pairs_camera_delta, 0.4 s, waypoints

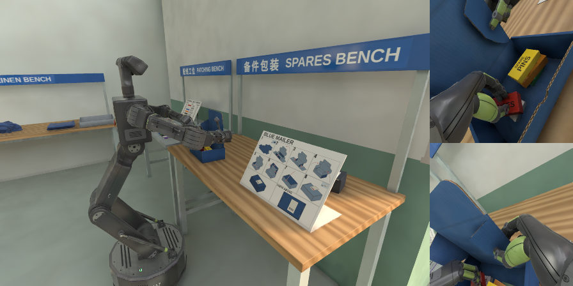R 42 -49 1402, -37 10 92, 91 -16 39, 11, tips 16 32 123, 23 58 124, 6 58 123, -10 41 61, -21 40 55. L -88 21 1519, 10 95 31, -99 7 10, 12, tips 15 -33 124, 24 -61 125, 7 -60 125, -10 -40 66, -22 -39 59. Base. Camera 543, -3 -95 -31

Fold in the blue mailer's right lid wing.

R: position x=+4 y=+1 z=+2 rotation rx=+0.0 ry=+0.0 rz=+0.1 grip=-11 thumb thumb_x=+1 thumb_y=+16 thumb_z=-5 index index_x=-1 index_y=-10 index_z=-3 middle middle_x=+0 middle_y=-9 middle_z=-2 ring ring_x=+0 ring_y=+1 ring_z=-3 little little_x=+0 little_y=+1 little_z=-2 | L: position x=-1 y=+11 z=+4 rotation rx=+0.0 ry=-0.3 rz=+0.1 grip=+3 thumb thumb_x=+3 thumb_y=+3 thumb_z=+1 index index_x=+0 index_y=+0 index_z=+0 middle middle_x=+0 middle_y=+0 middle_z=+0 ring ring_x=+0 ring_y=+0 ring_z=+0 little little_x=+0 little_y=+0 little_z=-1 | base forward=+0 left=+0 turn_left=+0.0
